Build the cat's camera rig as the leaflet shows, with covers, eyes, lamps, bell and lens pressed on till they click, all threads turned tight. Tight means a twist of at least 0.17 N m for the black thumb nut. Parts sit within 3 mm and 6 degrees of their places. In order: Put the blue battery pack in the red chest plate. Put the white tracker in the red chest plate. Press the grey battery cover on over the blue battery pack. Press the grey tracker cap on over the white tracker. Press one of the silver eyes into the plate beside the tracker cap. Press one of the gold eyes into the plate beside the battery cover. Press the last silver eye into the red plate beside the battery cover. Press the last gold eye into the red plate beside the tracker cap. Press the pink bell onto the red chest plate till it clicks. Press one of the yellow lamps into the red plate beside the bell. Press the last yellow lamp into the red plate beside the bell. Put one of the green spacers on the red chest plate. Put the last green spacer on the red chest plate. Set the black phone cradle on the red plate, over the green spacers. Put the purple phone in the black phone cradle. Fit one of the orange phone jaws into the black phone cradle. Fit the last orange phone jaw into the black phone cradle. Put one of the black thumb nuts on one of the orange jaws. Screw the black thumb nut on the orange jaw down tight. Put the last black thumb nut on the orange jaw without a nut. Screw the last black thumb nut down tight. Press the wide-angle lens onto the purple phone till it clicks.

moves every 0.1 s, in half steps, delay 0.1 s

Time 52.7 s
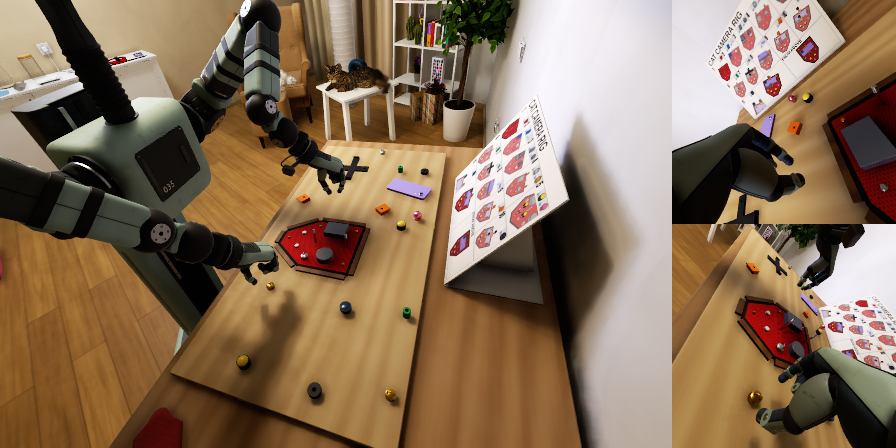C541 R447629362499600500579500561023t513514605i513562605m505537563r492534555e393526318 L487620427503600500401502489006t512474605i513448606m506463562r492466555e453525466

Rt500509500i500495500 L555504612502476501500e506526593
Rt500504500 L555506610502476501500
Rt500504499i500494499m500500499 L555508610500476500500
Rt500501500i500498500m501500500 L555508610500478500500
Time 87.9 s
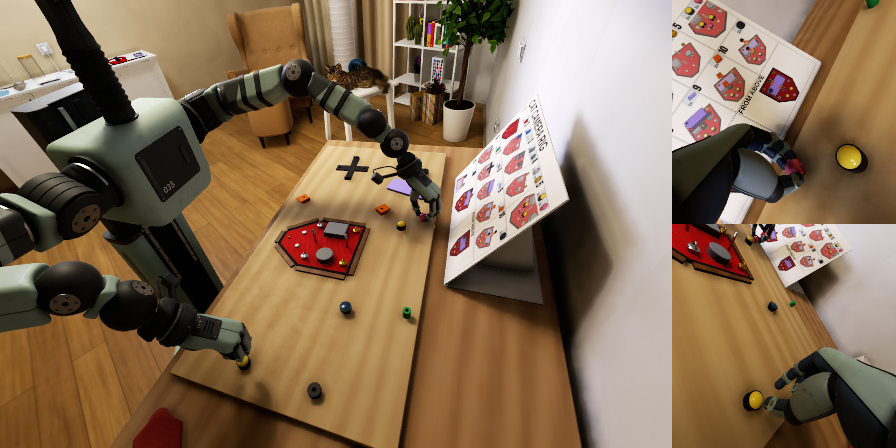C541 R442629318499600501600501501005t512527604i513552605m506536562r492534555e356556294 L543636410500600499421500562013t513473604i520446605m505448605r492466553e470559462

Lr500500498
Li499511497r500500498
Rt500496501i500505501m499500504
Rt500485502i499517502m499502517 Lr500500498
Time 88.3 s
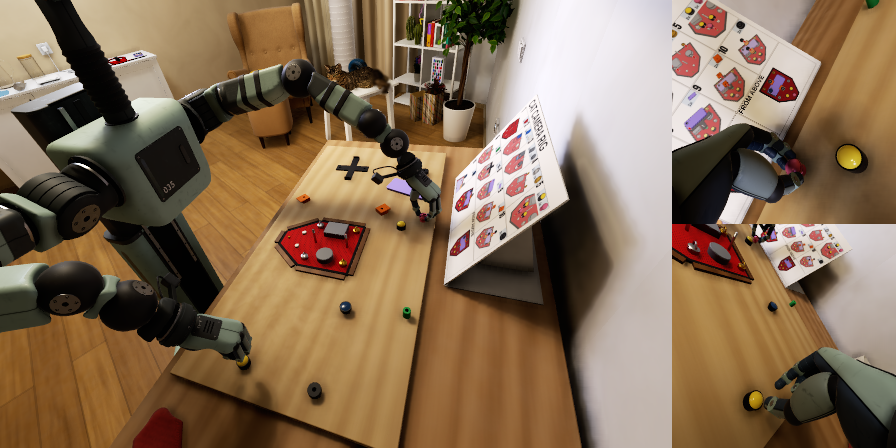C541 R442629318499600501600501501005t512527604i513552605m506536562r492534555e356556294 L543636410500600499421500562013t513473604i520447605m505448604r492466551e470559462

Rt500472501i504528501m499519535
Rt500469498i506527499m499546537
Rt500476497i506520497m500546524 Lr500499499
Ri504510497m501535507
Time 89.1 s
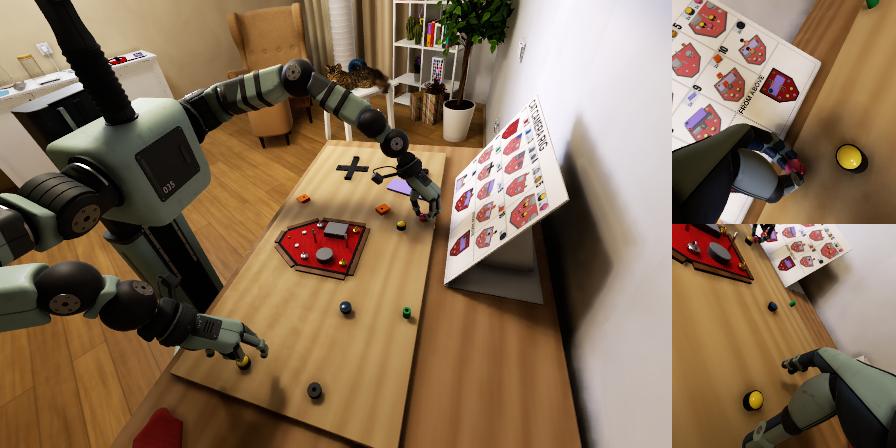C541 R442629318499600501600501501080t512489603i519586605m505589605r492534555e356556294 L543636410500600499421500562013t513473604i521447605m505448604r492465548e470559462

Rt500506501i501500500m500498500 L491486501
Rt500510501i501497500m500495500 L482472502
Rt500512501i500494500m500491500 L460460499e491462529
Rt500511500i500492499m500490500 L432458497e486450542
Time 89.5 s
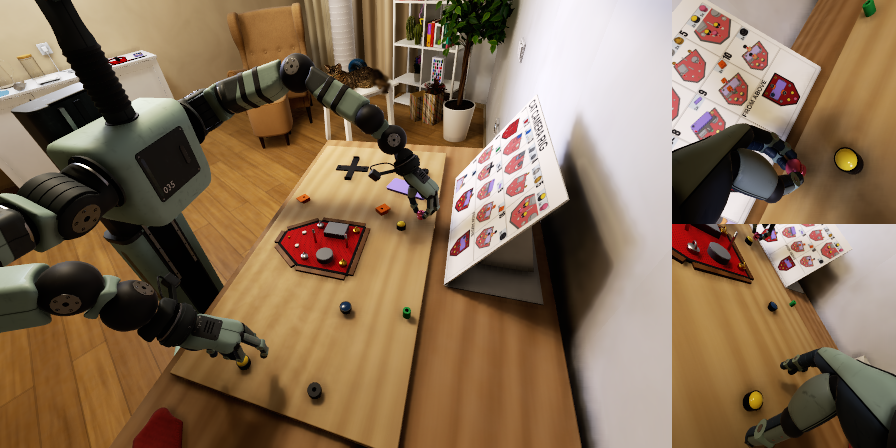C541 R442629318499600501600501501074t512497604i520582607m505586605r492534555e356556294 L540632410500600499421500562013t513473604i521447605m505448604r492464547e469556463

Rt500511500m500489500 L406460497498500499500e480442546
Rt500511500i500494499m501489500 L388464495
Rt500507500i500493500m501489500 L378472493498500499500t502483494i497512496r499499499
Rt500506500i500491500m500489500 L374480493
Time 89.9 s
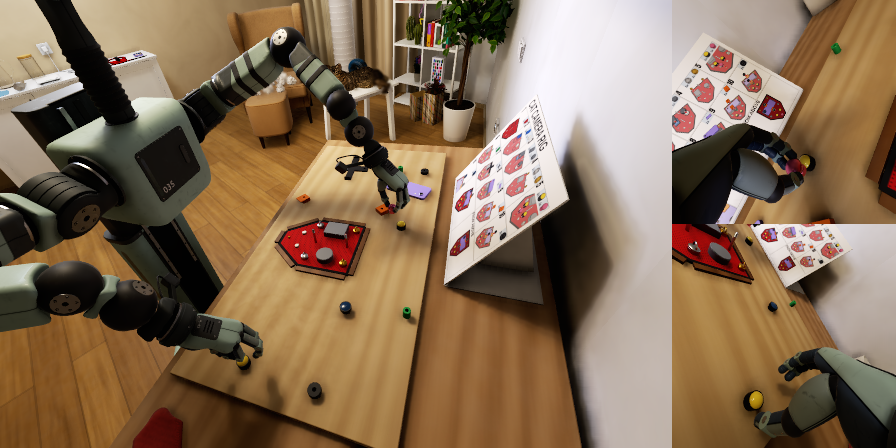C541 R442629318499600501600501501050t512510604i520573605m505572605r492534555e356556294 L519624408501600498421502562013t513473604i521447605m505448604r492464547e464543473

Rt500504500i500490500m500495500 L372486492
Ri500495500m500495500 L372490492498500499500
Rt500499500i500499500m500499500 L372496492
Rt501509499i500496499m500494499r500500499 L372502492e484472474
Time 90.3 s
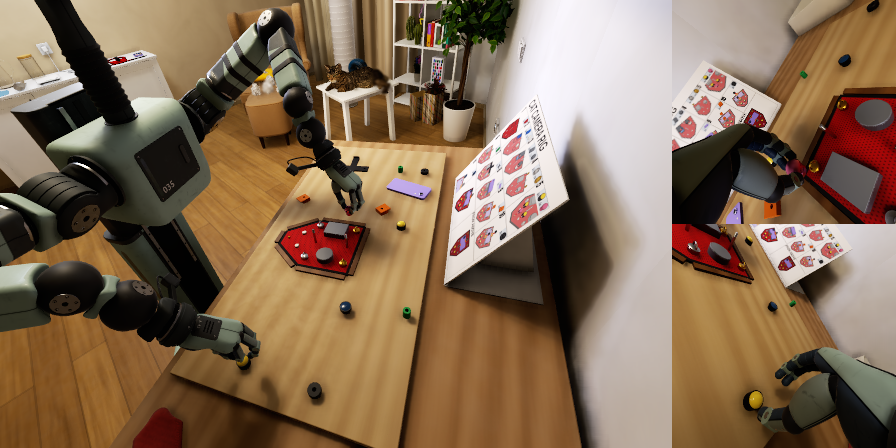C541 R442629318499600501600501501037t512514604i520564605m505564605r492534555e357556294 L491621406502600497421504561013t513473604i520447605m505448604r491463546e458533478

Rt500501500i500498500m500499500r499500500 L372508492
Rt500503500i500498500m500498500 L374514493498500499500
Rt500498500i500501500m500501500r500500501 L389524493
Rt500499500m500501500 L407534496
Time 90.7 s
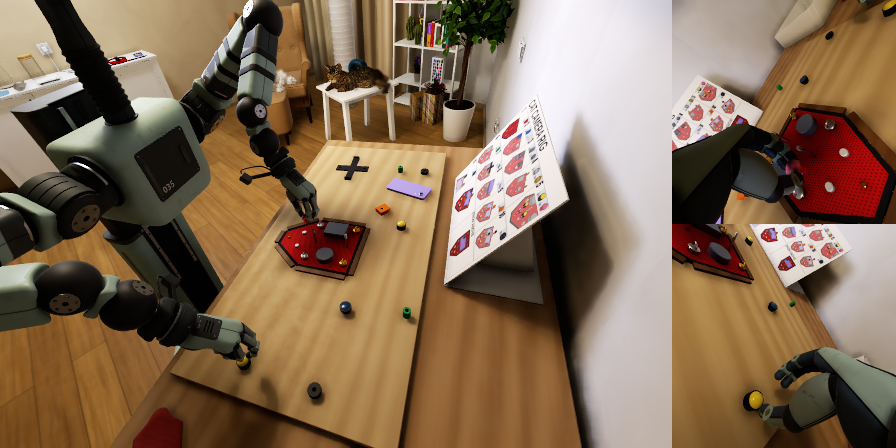C541 R442629318499600501600501501031t513517604i520562605m505561605r491534555e357556294 L464624403503600496421505562013t513473604i520447605m505448604r491463546e454526467

L441538498
L472536500
L490522503
hold
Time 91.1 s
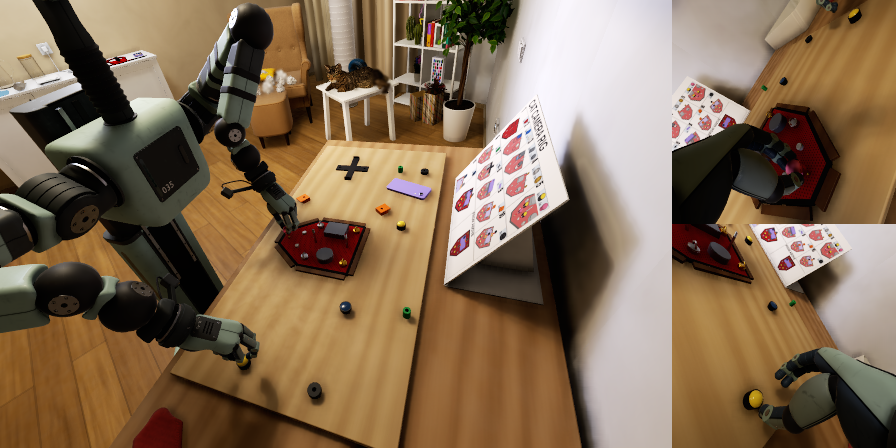C541 R442629318499600501600501501033t513517604i520562605m505562605r492534556e357555294 L453632402503600496421505562013t513473604i520447605m505448604r491463546e451527449

hold
hold
hold
hold
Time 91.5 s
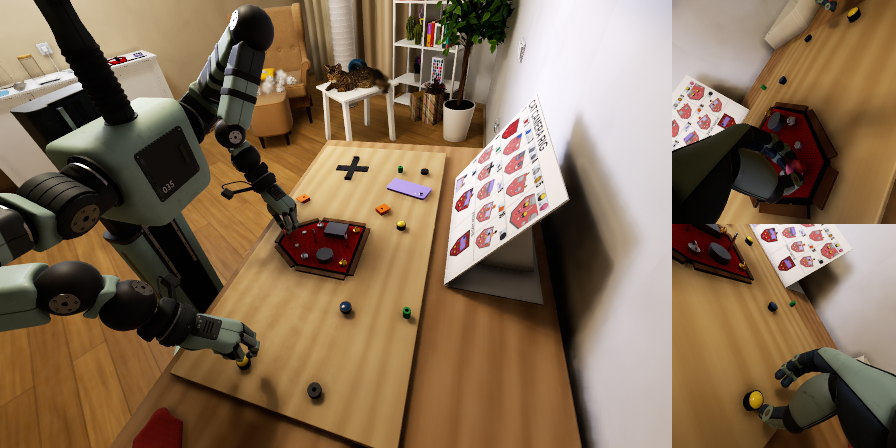C541 R442629318499600501600501501033t513517604i520562605m505562605r492534556e357556294 L453632402503600496421505561013t513473604i520447605m505448604r491463546e451527448

L499502502499502502500
L500504500497502503500
L502504501496500505500
L499504502t501482494m500507498
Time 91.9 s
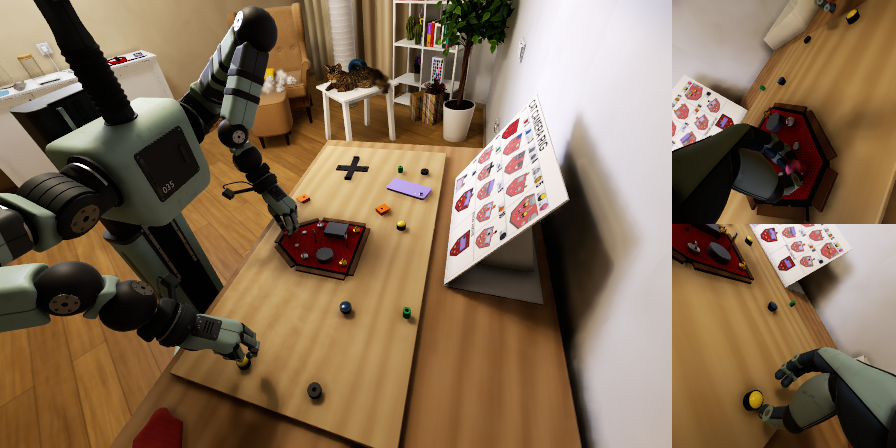C541 R442629318499600501600501501033t513517604i520562605m505562605r492534556e357556294 L453632402501600495422504562013t513473604i520447605m505448604r491463546e453528449

L499506504
L497510501
L497512501
L499512504t502483494i499510496
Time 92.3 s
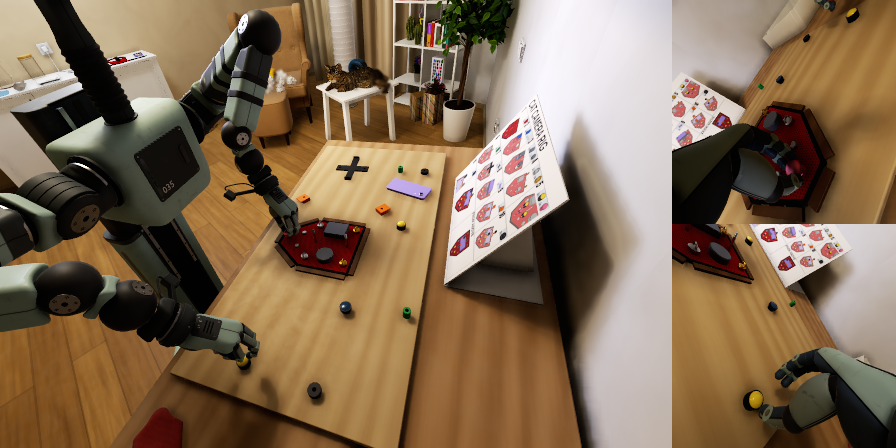C541 R442629318499600501600501501033t513517604i520562605m505562605r492534556e357556294 L453634402500600494422504562013t511473604i519448605m505448605r491463546e455530450

L499510504t503484495i499509497m500507497
L499514504t503485495m500506497
L499516504i498509497
L499518504t503483494i498510497m500507498
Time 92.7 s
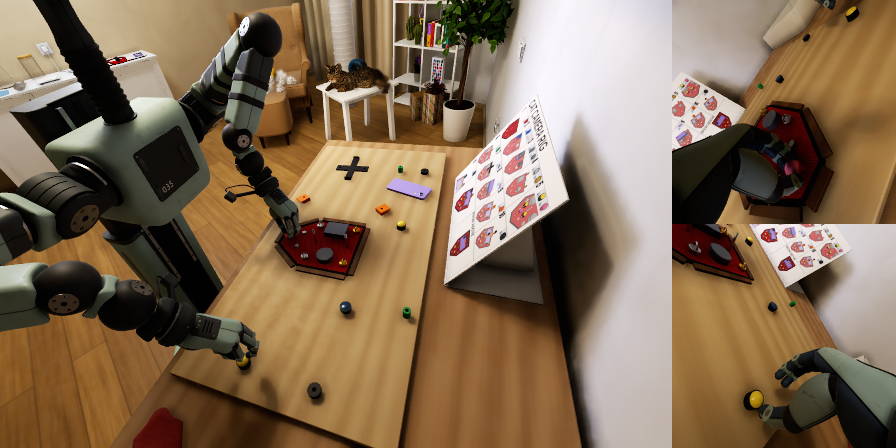C541 R441629318499600501600501501033t513517604i520562605m505562605r492534556e357555294 L453635402501600494422504562013t511474604i520448605m505448604r491463546e455531449

Lt503481493i498510496m500507498
Lt502485495i499508497m500505498
L497494501t500497499i500502499m500501499
L497484501t500502501i500499501m500499500
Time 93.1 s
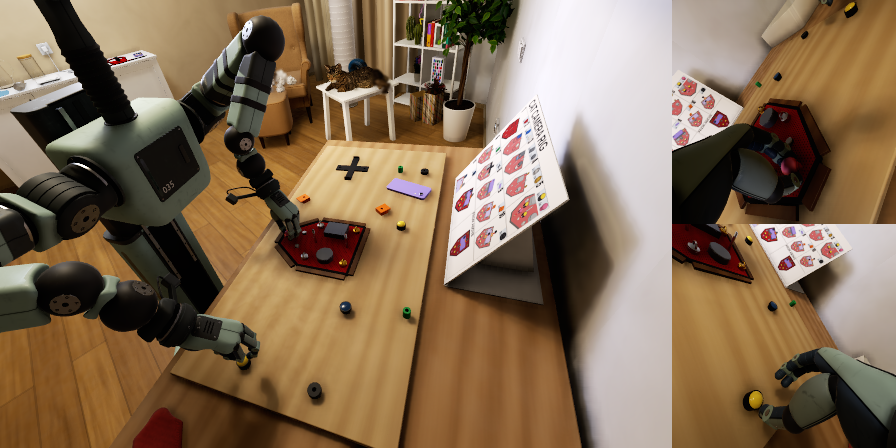C541 R442629318499600501600501501033t513517604i520562605m505562605r492534556e357555294 L453637402500600494422504562012t512473604i520448605m505449604r491463546e456533448

L497486501t500502501m500499500
Lt500502500i500499500m500499500
Lt500502500m500499500
Lt500504499i500497499m500497499
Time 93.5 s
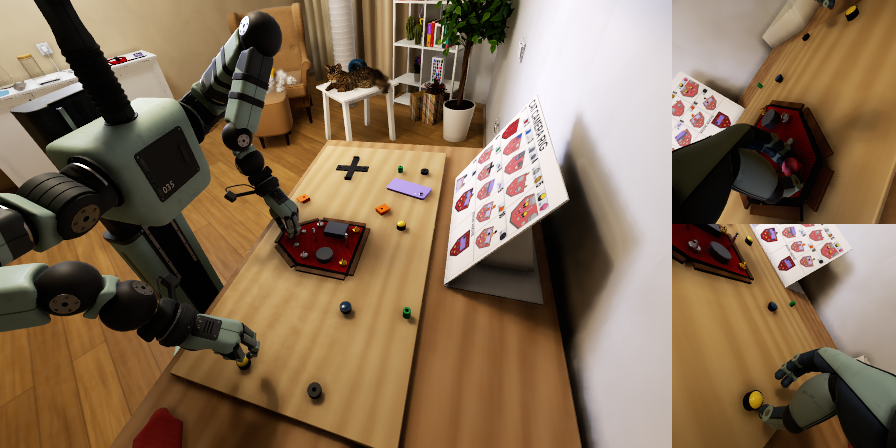C541 R442629318499600501600501501033t513517604i520562605m505562605r492534556e357556294 L453635402500600494422504562017t511475604i520446605m505447605r491463546e455531449

Lt500504500i500496499m500495499
Li500496500
Lm500498501r500501504
Lt501504500i500496500m500496501r501503505
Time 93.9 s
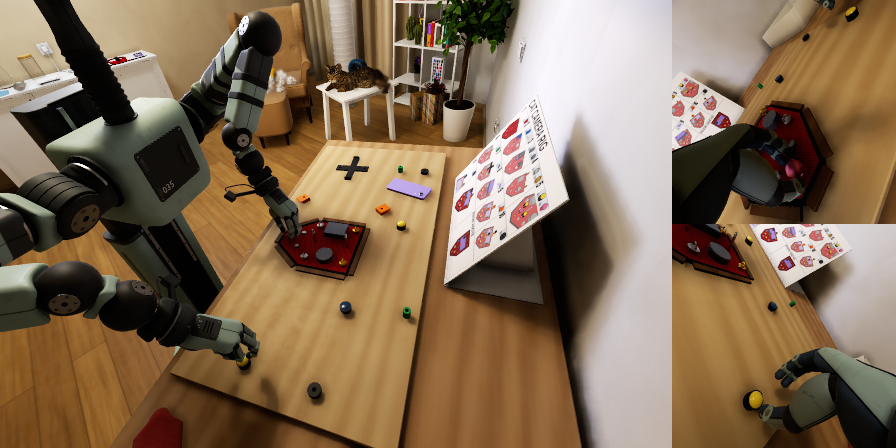C541 R442629318499600501600501501033t513517604i520562605m505562605r492534556e357556294 L453635402500600494422504562025t511479604i520442605m505442604r491464546e455531449

Li500497500r500501505
Lr500501505
Lr500500504
hold
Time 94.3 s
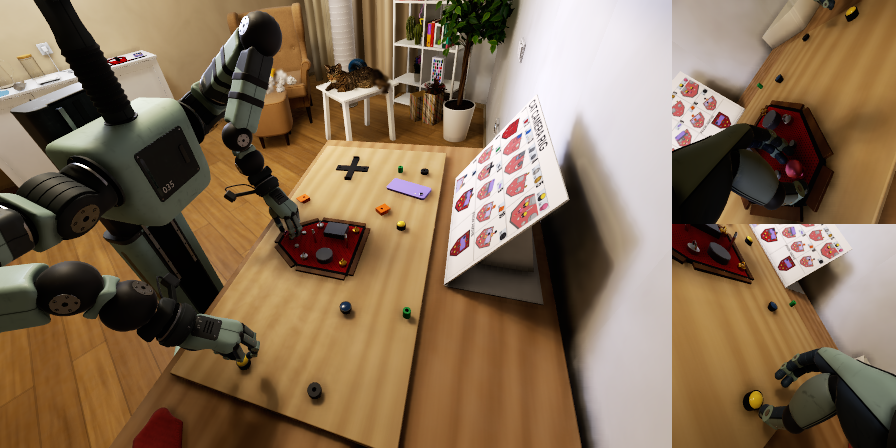C541 R442629318499600501600501501033t513517604i520562605m505562605r492534556e357556294 L453635402500600494422504562031t512482604i520439605m505439605r491466553e455531449

hold
L499476502e496486520
L506454502t500501501m500499501
L535446505
